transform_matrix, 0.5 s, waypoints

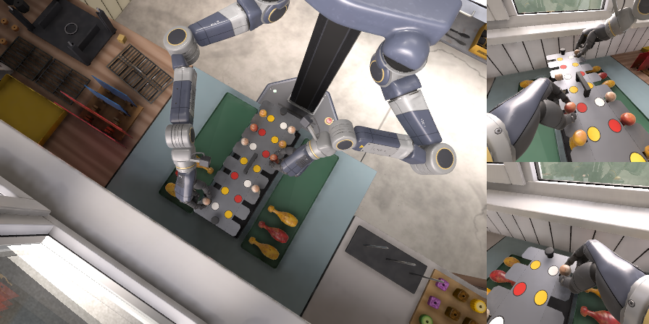R 699 -65 173, 0 58 -82, 100 0 0, 9, tips 15 28 124, 15 61 126, 7 44 65, -10 42 58, -22 41 52. L 464 52 174, -1 -57 -82, -100 0 0, 8, tips 15 -30 125, 15 -63 126, 7 -44 64, -10 -42 58, -22 -41 52. Base. Camera 706 85 1135, -18 -12 -98, -52 85 0
right matrix: -0.004 1.000 0.000 0.699 0.817 0.003 0.576 -0.065 0.576 0.002 -0.817 0.173; gripper: 0.009; thumb: 0.015 0.028 0.124; index: 0.015 0.061 0.126; middle: 0.007 0.044 0.065; ring: -0.010 0.042 0.058; little: -0.022 0.041 0.052
left matrix: -0.002 -1.000 -0.005 0.464 -0.820 0.005 -0.573 0.052 0.573 0.003 -0.820 0.174; gripper: 0.008; thumb: 0.015 -0.030 0.125; index: 0.015 -0.063 0.126; middle: 0.007 -0.044 0.064; ring: -0.010 -0.042 0.058; little: -0.022 -0.041 0.052
base: 0.000 0.000 0.000

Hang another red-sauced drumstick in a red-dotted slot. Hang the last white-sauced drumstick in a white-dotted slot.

right matrix: -0.006 1.000 0.002 0.699 0.821 0.004 0.572 -0.066 0.572 0.005 -0.821 0.174; gripper: 0.011; thumb: 0.015 0.027 0.124; index: 0.015 0.063 0.126; little: -0.021 0.041 0.052
left matrix: -0.003 -1.000 -0.005 0.464 -0.819 0.006 -0.573 0.051 0.573 0.002 -0.819 0.173; gripper: 0.010; thumb: 0.015 -0.029 0.125; index: 0.015 -0.065 0.126; middle: 0.007 -0.044 0.065; ring: -0.010 -0.041 0.058; little: -0.021 -0.041 0.052
